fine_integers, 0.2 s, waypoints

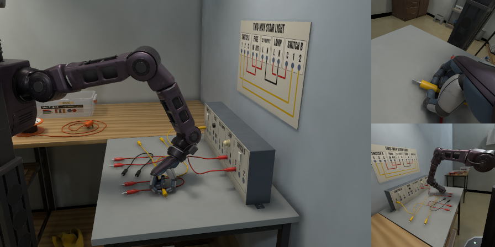R 16 -532 799, -35 -14 -93, -38 92 0, 3, tips 15 27 90, 16 47 91, 5 37 61, -9 34 54, -18 33 49. Base. Camera -782 -731 1309, 93 15 -32, 16 -99 0
1587,-53172,79912,5404,-27046,1004,250,1463,2692,8976,1630,4745,9105,522,3659,6127,-862,3427,5426,-1809,3299,4913,0,0,0

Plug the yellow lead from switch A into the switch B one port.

1636,-53159,80252,5402,-27046,1000,0,1662,4331,8134,1856,3312,8166,521,3659,5843,-862,3425,5315,-1795,3294,4806,5,-5,-1
